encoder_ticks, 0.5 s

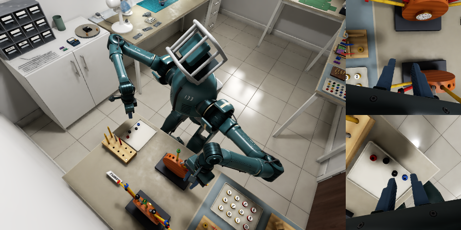R joints 123 46 -115 126 -74 74 -84, 359 -157 117, 5 3 -100, -37 -93 -5, 27. L joints 135 84 -101 121 -81 100 -143, 373 369 242, 34 0 -94, -1 -100 0, 30. Torso joints 274. Base. Camera 610 473 1036, -40 -42 -81, -78 62 7
3449,2572,738,3487,1207,2895,1087,27,3578,3003,895,3428,1127,3182,425,30,274,0,0,2048

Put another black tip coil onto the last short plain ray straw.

3363,2454,720,3453,1155,2846,995,27,3579,3003,895,3428,1128,3182,426,30,274,0,0,2048
